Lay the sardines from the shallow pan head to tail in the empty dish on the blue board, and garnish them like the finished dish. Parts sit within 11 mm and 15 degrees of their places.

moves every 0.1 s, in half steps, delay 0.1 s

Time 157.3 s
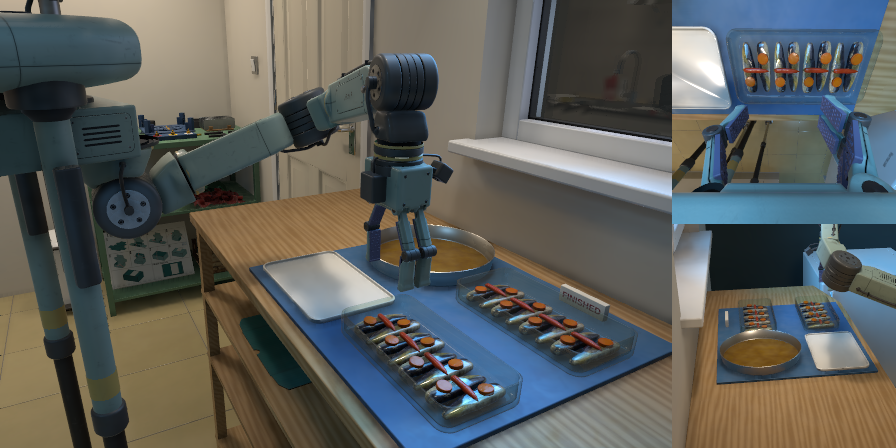C519 R520571413500600500547500412093e487532494

hold
hold
hold
hold
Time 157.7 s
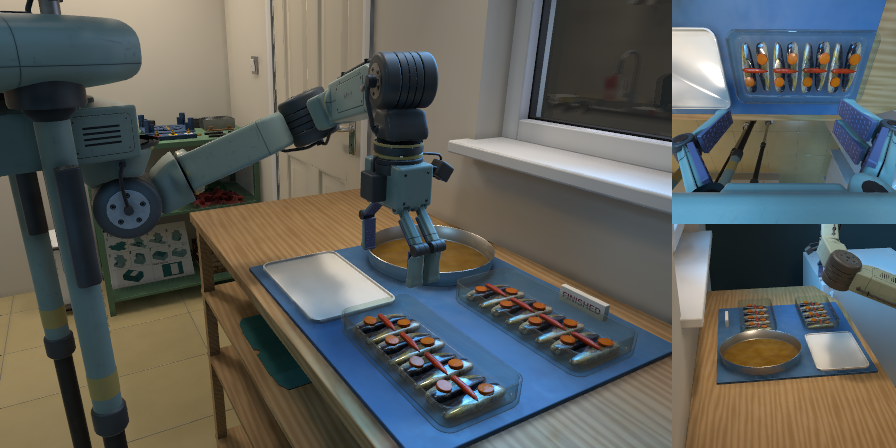C519 R520571412500600500547500412120e487532493

hold
hold
hold
hold
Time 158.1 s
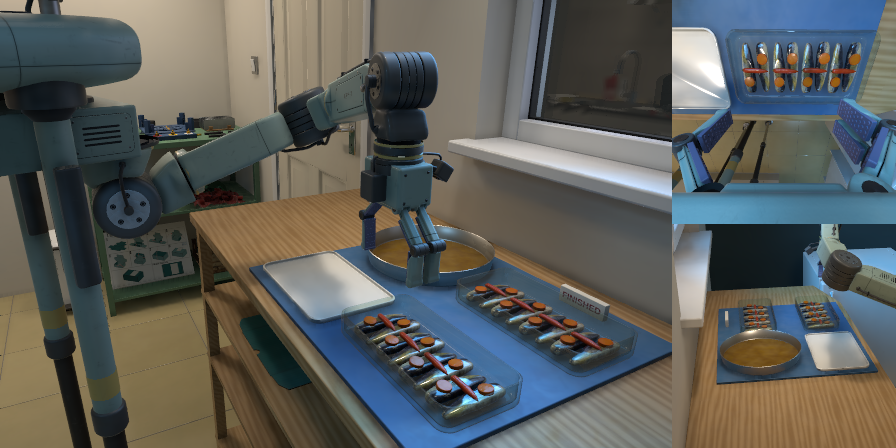C519 R520571412500600500547500412120e487532493

hold
hold
hold
hold
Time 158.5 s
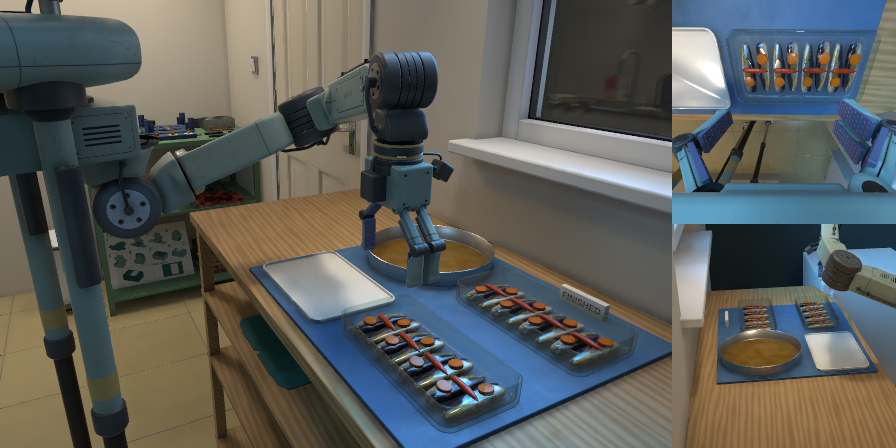C519 R520571412500600500547500412120e487532493

done
